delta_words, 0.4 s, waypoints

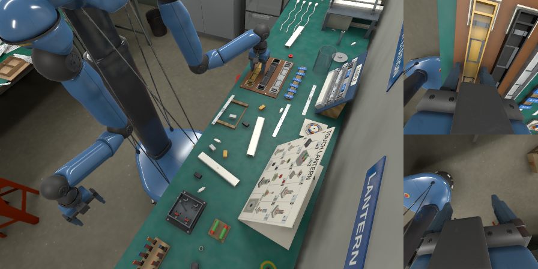R -524 840 240, -2 100 -5, -61 -5 -79, 94. L 196 889 975, 0 100 1, 87 0 -50, 47. Base. Camera 908, -10 83 55, 99 12 0

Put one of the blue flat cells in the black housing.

R right 0 L right 22 up 36 near 5 tipaway 0 open 7 B500500500
